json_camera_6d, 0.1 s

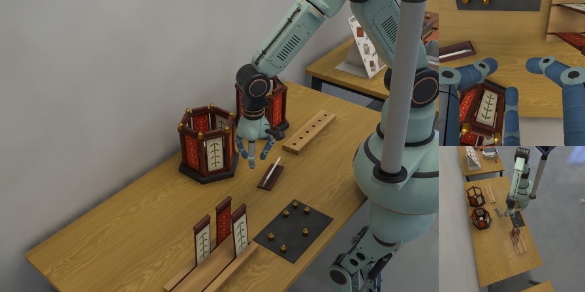R 99 35 1340, 5 80 59, -94 24 -25, 40, tips 0 -28 147, 24 14 147, -25 14 147. Base. Camera 1069, -4 -81 -59
{"arm": {"position": [0.099, 0.035, 1.340], "rotation": [0.342, 0.545, -0.765, -0.939, 0.241, -0.247], "gripper": 0.040, "thumb": [0.000, -0.028, 0.147], "index": [0.024, 0.014, 0.147], "middle": [-0.025, 0.014, 0.147]}, "base": [0.000, 0.000, 0.000]}

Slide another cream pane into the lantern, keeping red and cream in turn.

{"arm": {"position": [0.086, 0.071, 1.300], "rotation": [0.348, 0.542, -0.765, -0.936, 0.239, -0.257], "gripper": 0.040, "thumb": [0.000, -0.028, 0.147], "index": [0.024, 0.014, 0.147], "middle": [-0.025, 0.015, 0.147]}, "base": [0.000, 0.000, 0.000]}
